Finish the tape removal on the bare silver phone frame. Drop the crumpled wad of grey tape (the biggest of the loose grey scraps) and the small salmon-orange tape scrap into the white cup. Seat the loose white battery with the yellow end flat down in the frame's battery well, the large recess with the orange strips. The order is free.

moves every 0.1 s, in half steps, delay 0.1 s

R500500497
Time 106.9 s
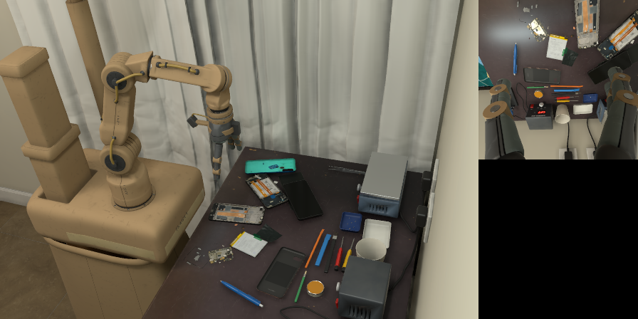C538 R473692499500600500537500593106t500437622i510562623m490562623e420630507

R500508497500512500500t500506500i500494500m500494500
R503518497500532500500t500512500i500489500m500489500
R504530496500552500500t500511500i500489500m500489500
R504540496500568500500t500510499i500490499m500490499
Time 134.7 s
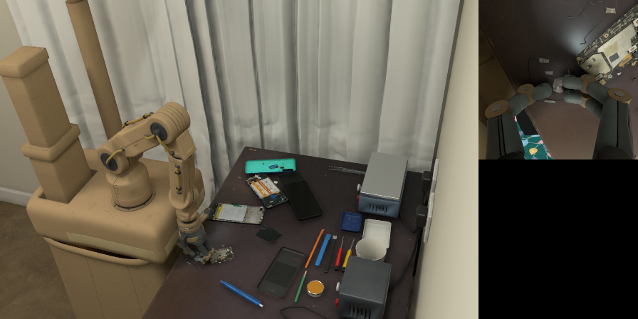C538 R445762485501600500587500450010t500486609i510510610m490511609e445652484

Rt500504500i500494500m500495500
Rt500501499i500499499m500499499
Rt500503497i500498497m500498498
hold
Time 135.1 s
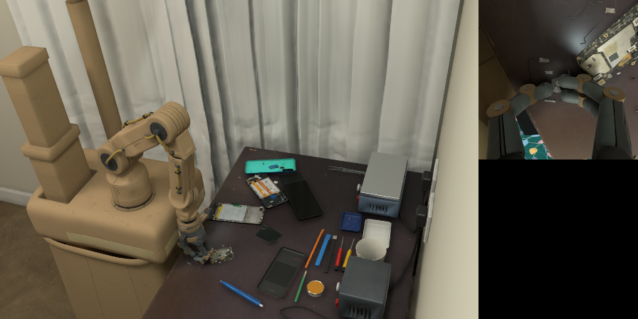C538 R445762485501600500587500450007t500487609i510507610m490509610e445652484

Rt500505497i500496498m500496498
R501494499
R501488499
R501484496
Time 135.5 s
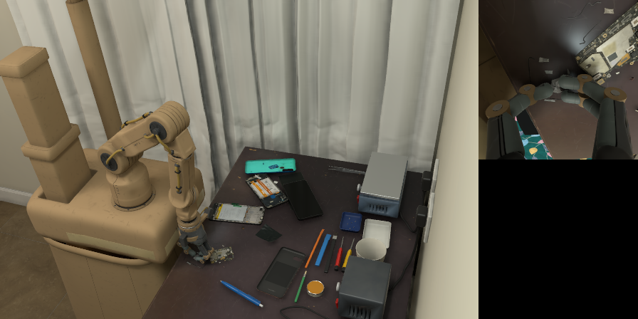C538 R445761485501600500587500450007t500487609i510507610m490509609e445651485

R504478496
R510472493497500497500
R514470489496500493500
R511480491
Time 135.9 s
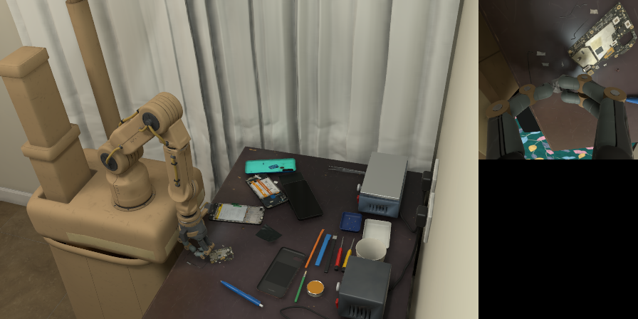C538 R447756484502600499587497450007t500487609i510507610m490509609e442647487

hold
R500500497500500500500
hold
hold
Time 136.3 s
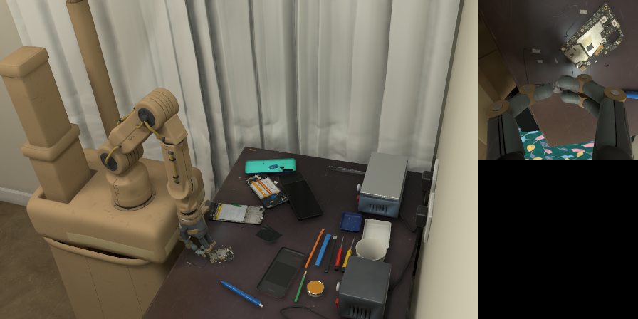C538 R448754483504600498587496450007t500487609i510507610m490509609e440644488

R521486496496508493500
R542468494493514484500
R558458493491520475500
R571454491493526468500
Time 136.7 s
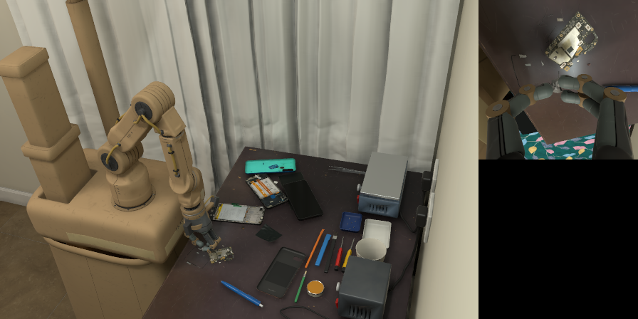C538 R454749482511599494582487444007t500487609i510507610m490509609e438642491

R581458490496532465500
R588466488500534466500
R595474487505536469500
R597482487510538470500
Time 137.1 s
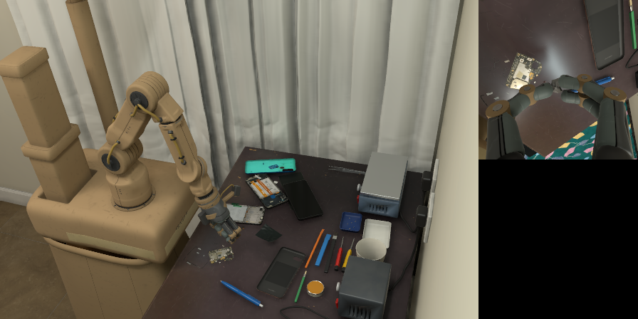C538 R473740480533593486560468427007t500487609i510507610m490509609e435638496

R597486487513540470500
R597486487515538470500
R600484487517536466500
R600484487517536463500
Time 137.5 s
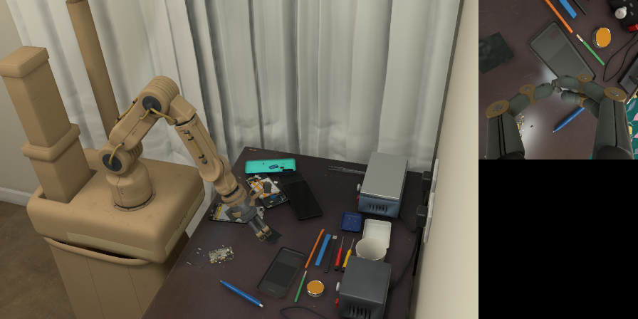C538 R495737477548586483529466410007t500487609i510507610m490509609e440642496

R597486487520534460500
R596486485521532459500
R596486485522530457500
R596488485522528457500
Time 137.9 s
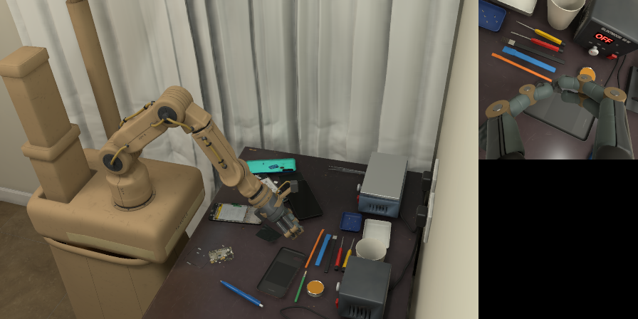C538 R517733475567572480496477403007t500487609i510507610m490509609e447648496

R595492484520524460500
R590498482517518463500
R582506482512512467500
R572514481507508473500
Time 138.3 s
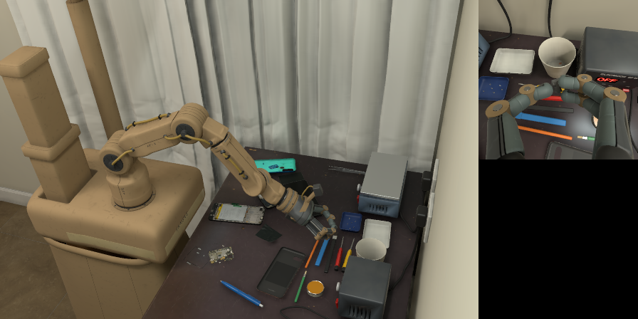C538 R538731472581554477476495403007t500487609i510507610m490509609e455660495

R564518481501504479500
R558520481497500483500
R551522483497500486500
R541520484497500489500
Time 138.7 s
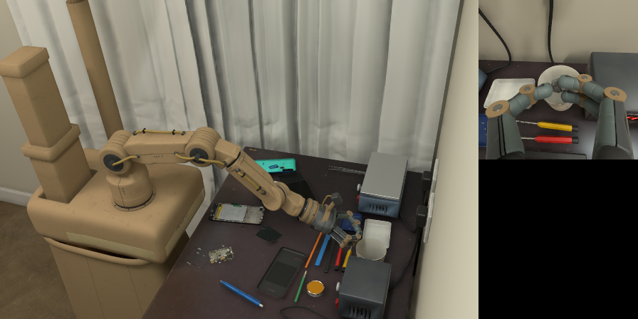C538 R552734468588542476473500404007t500487609i510507610m490509609e461676493

R523512491497500492500
hold
hold
hold
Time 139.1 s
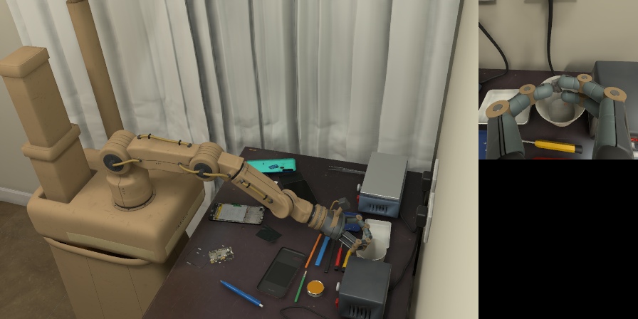C538 R556736467589537475473500404007t500487609i510507610m490509609e462687493

hold
hold
hold
R497500497
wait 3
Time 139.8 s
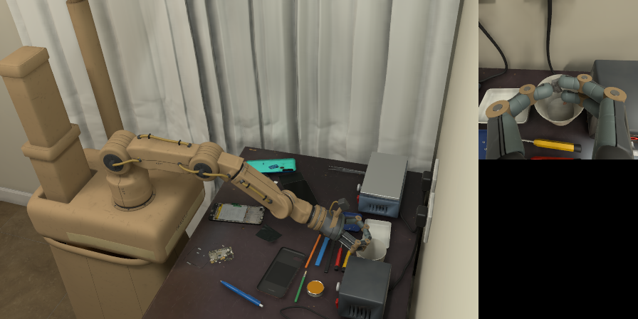C538 R556736467589537475473500404007t500487609i510507610m490509609e462687493

Rt500502499i500498499m500498499
Rt500501500i500499500m500499500
Rt500499500i500501500m500501500
Rt500498500i500502500m500502500
Rt500497500i500503500m500503500
Rt500493500i500510500m500508500
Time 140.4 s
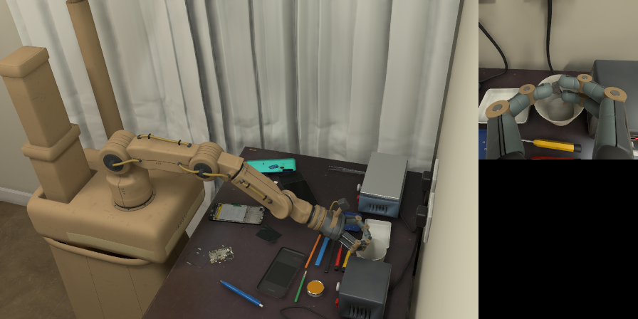C538 R556736467589537475473500404008t500486609i510507610m490509610e462687493

Rt500489500i500514500m500512500
Rt500486499i500518499m500516499
Rt500485503i500519503m500518503
Rt500489504m500514504
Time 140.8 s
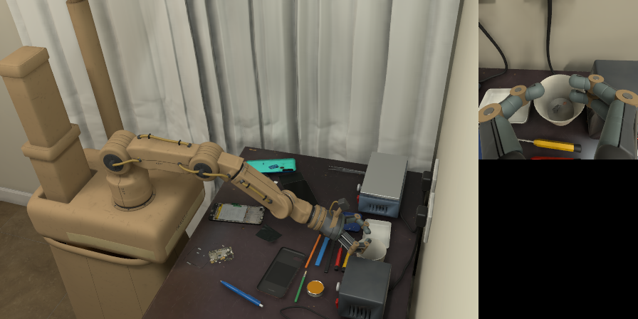C538 R556736467589537475473500404030t500476609i510520610m490520609e462687493

hold
hold
Rt500499500
hold
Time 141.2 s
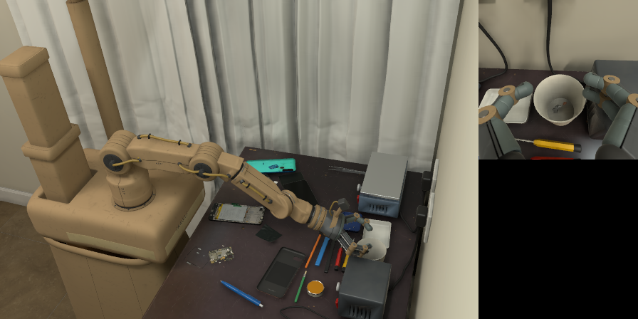C538 R556736467589537475473500404055t500465612i510534613m490534613e462687493

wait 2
R493486501500500503500
R479464504500500506500
R465444507503500508500
R456428510504500510500
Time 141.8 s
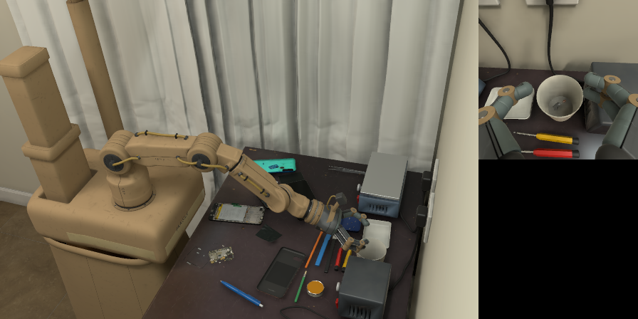C538 R553731468588540475473500404055t500465612i510534613m490534613e461680493

R456428510504500510500
R463440509503500508500
R476460504501500507500
hold
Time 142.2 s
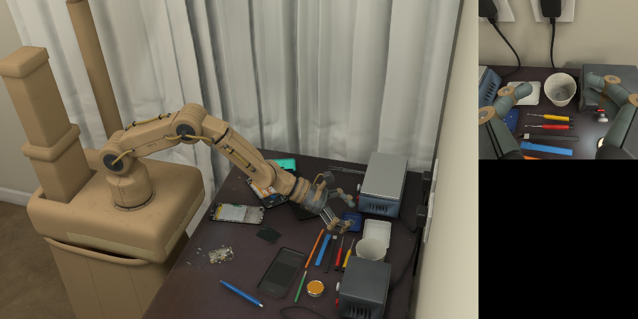C538 R544717470586546476473500404055t500465612i510534613m490534613e456660495

hold
R500500497
hold
hold
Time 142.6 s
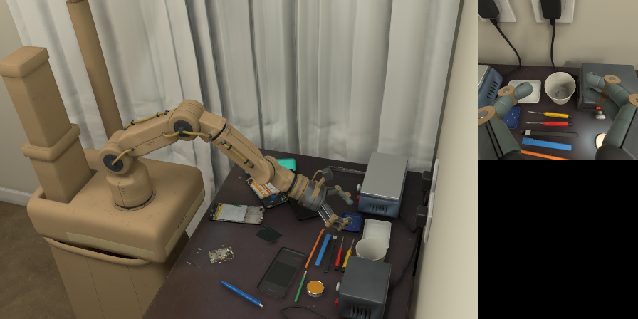C538 R544716470585547476473500404055t500465612i510534613m490534613e454658495

hold
hold
hold
hold
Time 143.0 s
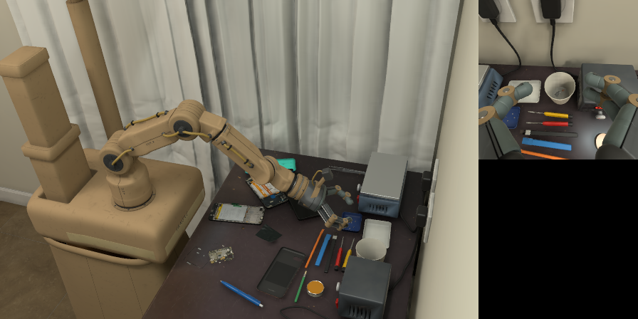C538 R544716470585547476473500404055t500465612i510534613m490534613e454658495

done
